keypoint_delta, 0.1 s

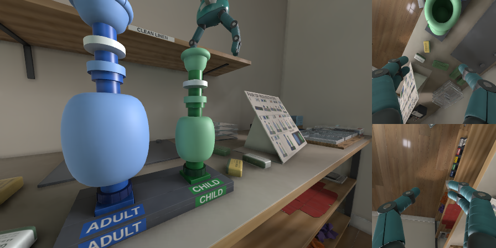R 413 58 147, 0 100 0, -67 0 75, 56, tips 0 -37 146, 12 36 147, -12 36 147. L 78 -158 373, 6 100 -3, -86 6 51, 101, tips 0 59 145, 12 -58 147, -12 -58 147. Base. Camera 184, 0 11 99, 100 0 0

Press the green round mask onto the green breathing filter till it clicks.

done
